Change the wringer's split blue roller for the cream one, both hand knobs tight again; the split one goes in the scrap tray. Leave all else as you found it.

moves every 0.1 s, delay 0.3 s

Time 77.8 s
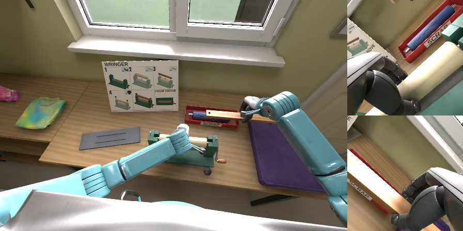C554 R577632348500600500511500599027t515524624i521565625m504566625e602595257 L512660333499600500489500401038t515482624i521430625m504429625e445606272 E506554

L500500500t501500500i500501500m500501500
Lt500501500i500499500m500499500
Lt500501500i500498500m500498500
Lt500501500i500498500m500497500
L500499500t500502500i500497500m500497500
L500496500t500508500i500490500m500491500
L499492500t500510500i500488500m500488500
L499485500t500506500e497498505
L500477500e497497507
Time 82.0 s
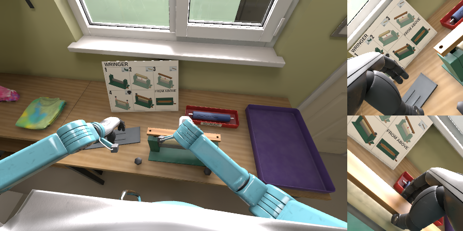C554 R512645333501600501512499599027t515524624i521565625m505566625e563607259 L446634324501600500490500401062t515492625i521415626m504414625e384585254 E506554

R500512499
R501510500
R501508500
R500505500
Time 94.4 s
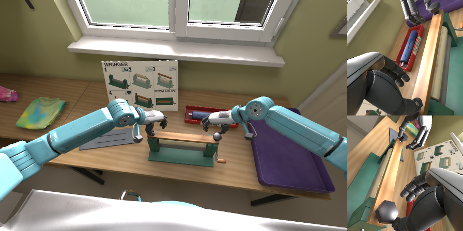C554 R545642333500600500408500538046t509516624i521577626m504578625e610579269 L480642337500600499426500433044t524482624i521423625m504422625e402589280 E506554

R475500512500492500500t505505501 L519500520501492500500t492492500
R488500522500492501500t502509500 L526500503500492499500t496487500
R503500527501492501500t496510500 L525500488500492499500t502486500
R519500521501492500500t492505500 L513501476500492500500t509490501
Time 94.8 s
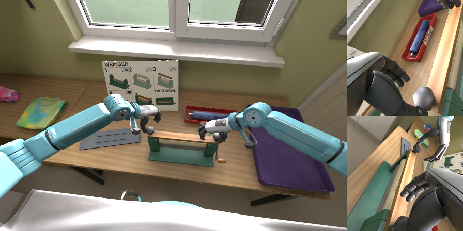C554 R538643327501600499404501528058t518505624i521577626m504578625e606581272 L478643347500600500434499425060t514497624i521423625m504422625e408590284 E506554

R528501508501492500500t489497500 L498503471500492500500t511499501
R527502490500492500500t493493500 L481503479500491500500t508506501e481502482
R519502476500492499500t497490501 L471503491500491501500t504510501
R504501472499492499500t501491501 L470502508500492501500t498511501
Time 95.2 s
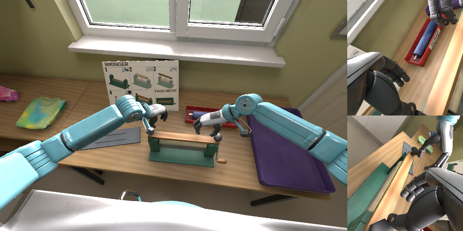C554 R539642335500600500401500517039t516523624i521577626m504578625e603580276 L485642342501600500442500419037t512475623i521423625m504422625e410594279 E506554

R489501473499492500500t505494501e507499493 L476502521500492501500t493510501
R478501485499492500500t507499500 L490501529500492500500t492505501
R473501498500492500500t507503500 L507500529501492500500t490496500
R478500513500492501500t504507500 L520499517501492500500t494491500
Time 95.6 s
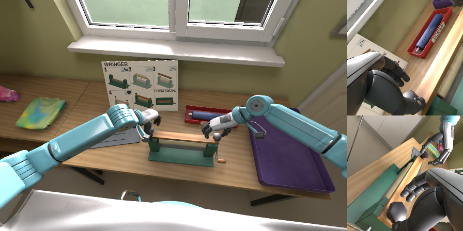C554 R544642327500600500400500505053t508510624i521577626m504578625e608579272 L475642341500600499452500412052t526489624i521423625m504422625e404593277 E506554

R489500524500492501500t499509500 L527499501501492499500t499487500
R505500527501492500500t493508500 L522501485500492499500t505489500
R520501522501492500500t490500500 L512503474499492500500t510496501
R529502505500492500500t490494501 L495503473499491501500t510504501
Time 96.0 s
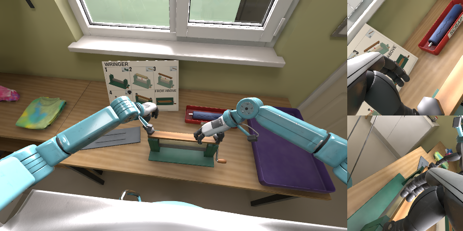C554 R535643326500600499400500494051t525512624i521577626m504578625e601580278 L478642349500600500463500407052t506490624i521423625m504422625e413595281 E506554

R529501489500492500500t495490501 L481503477500491501500t507511502
R518501477500492500500t499490501 L470503492500492501500t501514501
R503501471500492500500t503493500 L469503507500492500500t495513501
R488501476500492499500t506497500 L477502522500492500500t492509500
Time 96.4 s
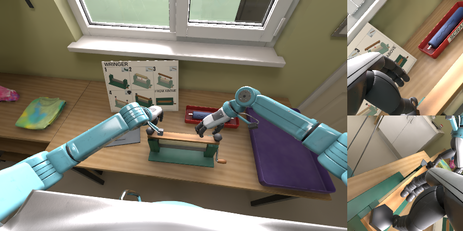C554 R542643331500600500401500483043t511520624i521577626m504578625e600578279 L481642341501600500474500404037t520474623i521423625m504422625e412599274 E506554

R477501485499492500500t506502500 L492501529500492500500t491500500
R474500500499492500500t505506500 L509500525500492501500t493493500
R478500514500492500500t501510500 L521500515501492500500t498489500
R491500525501492501500t495510500 L525499499501492499500t504488501e523506505
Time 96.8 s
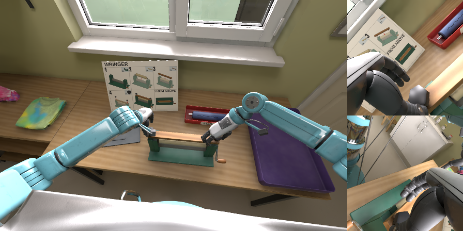C554 R542643322501600500404501472058t514505624i521577626m504578625e603580277 L471643345501600499485500401060t517497624i521423625m504422625e411598275 E506554

R507500528501492501500 L523501484500492499500t510492501
R522501519500492500500t489496501 L511503474500491500500t512500501
R530501505500492499500t494492501 L495504470499491501500t510508502
R527501488500492499500t498490501e516495494 L479503478499492501500t504512502
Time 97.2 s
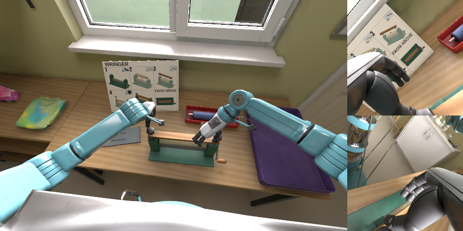C554 R536643327500600500408500461041t521522623i521577626m504578625e595579283 L478642349501600500496500400041t507478623i521423625m504422625e420600278 E506554

R519501477500492500500t502492501e522497488 L469502490500492501500t498513501
R514501479500495500500t505496500 L472502495t493510500
R512500489t507500500 L482501494t492503500
R506499507t505502500 L502500492500500500500t492499500
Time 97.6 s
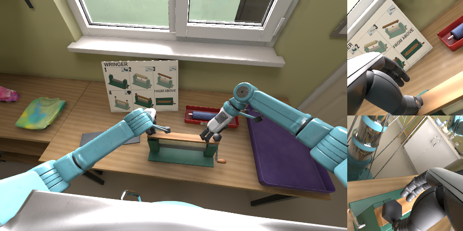C554 R545643327500600500413500450050t508513624i521577626m504578625e598577282 L475643340501600500507500400046t525484625i521423625m504422625e416602271 E506554

R500499521t503504500 L518500492t496496500
R497500519t501505500 L518500495t498494500
L508500498
hold
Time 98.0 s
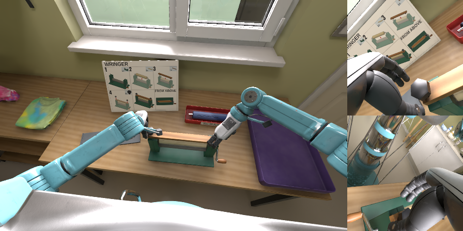C554 R549643325500600500415500448051t515511624i521577626m504578625e599577283 L472643337501600500510500401052t516490625i521423625m504422625e416603269 E506554

R500499500
hold
hold
R500501500500496500500t500502500i500497500m500498500 L500501500500496500500t500498500i500502500m500502500
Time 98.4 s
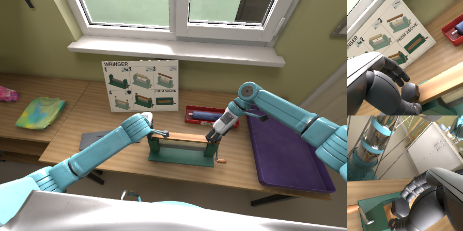C554 R548643328500600500415500448047t515516624i521577626m504578625e597576284 L475643336501600500510500401047t515485625i521423625m504422625e417603269 E506554

R499501500500493500500t500507500i500492500m500492500 L500501500500492500500t500492500i500507500m500508500
Rt500512500i500487500m500488500 L501501500500494500500t500488500i500511500m500512500
R500500501500498500500t500511500i500494500m500489500 L501500500t500488500i500511500m500511500
Rt500504500i500494500m500495500 Lt501490498i500506499m500503499
